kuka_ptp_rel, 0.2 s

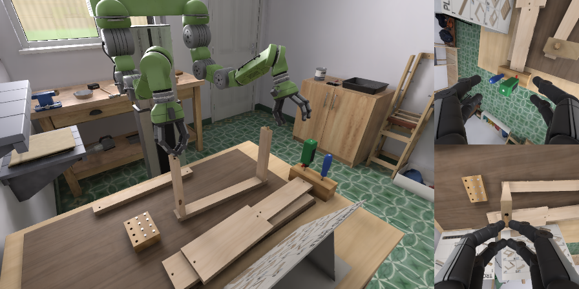R joints 3 16 67 39 51 -137 -37, 643 -228 332, 26 -3 -96, 8 100 0, 4, tips 18 -9 147, 18 11 147, -18 7 146, -18 -7 146. L joints 5 20 53 50 38 -115 45, 706 254 329, 48 5 -88, -86 -19 -48, 89, tips 18 52 147, 18 -52 147, -18 -52 147, -18 52 147. Torso joints 802. Base. Camera 1197 -452 700, -70 49 -52, 57 82 -1

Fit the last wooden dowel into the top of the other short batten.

R: PTP_REL {A1 0.03, A2 -0.40, A3 0.21, A4 0.21, A5 0.03, A6 -0.04, A7 0.00}
R: GRIP(0.0)
L: GRIP(89.0)
